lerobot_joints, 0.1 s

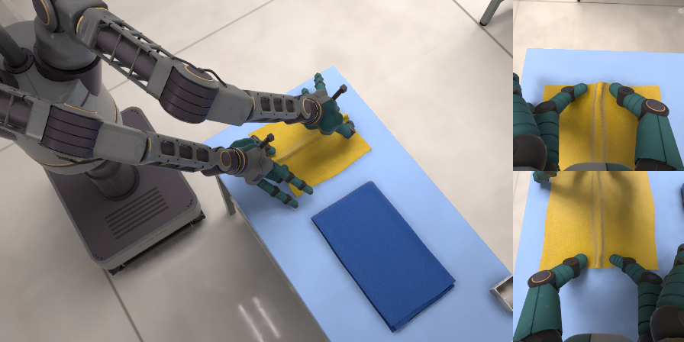R joints -32 89 8 78 62 8 -30, 518 544 809, -1 62 -79, 100 1 -1, 49, tips 0 -40 232, 37 164 207, 0 38 235, -37 164 207. L joints 8 76 -59 93 133 2 33, 508 829 812, -2 61 -79, 100 3 0, 49, tips 0 40 232, 37 -164 207, 0 -38 235, -37 -163 208. Torso joints 235. Camera 1093 176 2396, -34 17 -93, 54 84 -5
{"right_j1.pos": -32.4, "right_j2.pos": 89.3, "right_j3.pos": 8.5, "right_j4.pos": 77.5, "right_j5.pos": 62.5, "right_j6.pos": 8.2, "right_j7.pos": -30.0, "right_grip.pos": 24, "right_thumb_x.pos": 0.0, "right_thumb_y.pos": -40.0, "right_thumb_z.pos": 232.0, "right_index_x.pos": 36.8, "right_index_y.pos": 163.8, "right_index_z.pos": 207.0, "right_middle_x.pos": 0.0, "right_middle_y.pos": 37.6, "right_middle_z.pos": 234.5, "right_ring_x.pos": -36.8, "right_ring_y.pos": 164.3, "right_ring_z.pos": 206.5, "left_j1.pos": 8.0, "left_j2.pos": 76.5, "left_j3.pos": -59.1, "left_j4.pos": 93.0, "left_j5.pos": 133.3, "left_j6.pos": 2.3, "left_j7.pos": 32.7, "left_grip.pos": 24, "left_thumb_x.pos": 0.0, "left_thumb_y.pos": 39.8, "left_thumb_z.pos": 232.0, "left_index_x.pos": 36.8, "left_index_y.pos": -164.0, "left_index_z.pos": 206.6, "left_middle_x.pos": 0.0, "left_middle_y.pos": -37.8, "left_middle_z.pos": 234.7, "left_ring_x.pos": -36.8, "left_ring_y.pos": -163.0, "left_ring_z.pos": 207.8, "t1.pos": 235.2}

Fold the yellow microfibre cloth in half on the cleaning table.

{"right_j1.pos": -32.2, "right_j2.pos": 89.9, "right_j3.pos": 8.7, "right_j4.pos": 77.0, "right_j5.pos": 62.4, "right_j6.pos": 8.1, "right_j7.pos": -30.2, "right_grip.pos": 24, "right_thumb_x.pos": 0.0, "right_thumb_y.pos": -40.2, "right_thumb_z.pos": 231.9, "right_index_x.pos": 36.9, "right_index_y.pos": 163.7, "right_index_z.pos": 207.2, "right_middle_x.pos": 0.0, "right_middle_y.pos": 37.4, "right_middle_z.pos": 234.7, "right_ring_x.pos": -36.9, "right_ring_y.pos": 164.1, "right_ring_z.pos": 206.7, "left_j1.pos": 8.1, "left_j2.pos": 77.3, "left_j3.pos": -59.2, "left_j4.pos": 92.5, "left_j5.pos": 133.6, "left_j6.pos": 2.5, "left_j7.pos": 33.1, "left_grip.pos": 24, "left_thumb_x.pos": 0.0, "left_thumb_y.pos": 40.1, "left_thumb_z.pos": 232.1, "left_index_x.pos": 36.9, "left_index_y.pos": -164.1, "left_index_z.pos": 206.5, "left_middle_x.pos": 0.0, "left_middle_y.pos": -37.5, "left_middle_z.pos": 234.9, "left_ring_x.pos": -36.9, "left_ring_y.pos": -164.0, "left_ring_z.pos": 207.0, "t1.pos": 235.1}
